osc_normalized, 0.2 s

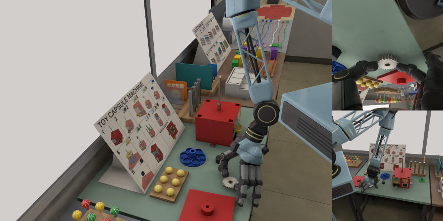R 325 264 15, -6 46 -89, -100 -9 2, 44, tips 0 -35 159, 30 103 172, 0 32 160, -30 97 176. Camera -342 672 785, 82 -24 -52, -32 -94 -7

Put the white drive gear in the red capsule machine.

[0.007, -0.002, 0.048, -0.001, -0.001, -0.004, 0.62, 0.000, 0.000, 0.000, 0.000, 0.006, 0.000, 0.000, 0.000, 0.000, 0.000, 0.000, 0.000]
